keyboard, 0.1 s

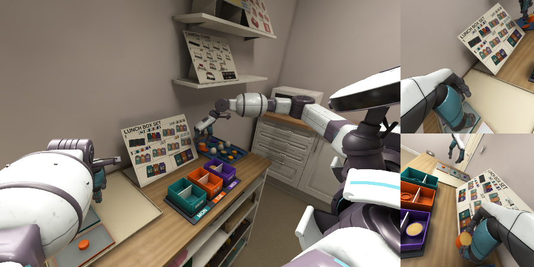R 48 494 973, 2 100 2, -94 3 -33, 21, tips 22 29 153, 23 86 155, 9 55 79. L -328 472 495, 0 100 0, 41 0 -91, 43, tips 22 -26 153, 34 -90 155, 9 -90 154. Base. Camera 628, 3 41 91, 100 -7 0

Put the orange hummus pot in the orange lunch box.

R> a2 r1 s27 x15
